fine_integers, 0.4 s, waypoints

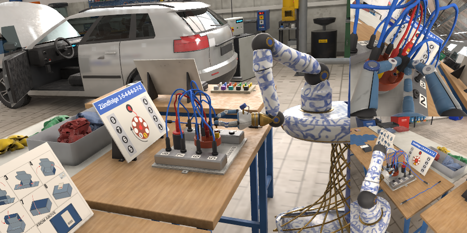R 535 182 965, 100 -8 1, -8 -100 4, 7, tips 0 -25 145, 4 1 146, -6 1 147. Base. Camera 550 1780 1496, 10 -95 -30, -99 -8 -9
53458,18233,96507,21499,-484,21695,742,0,-2538,14469,383,146,14642,-556,101,14688,0,0,0

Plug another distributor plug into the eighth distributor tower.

53560,18484,95685,20999,-322,22032,2814,0,-200,13403,-2750,-1593,11725,2821,-1624,11645,-7,-21,1
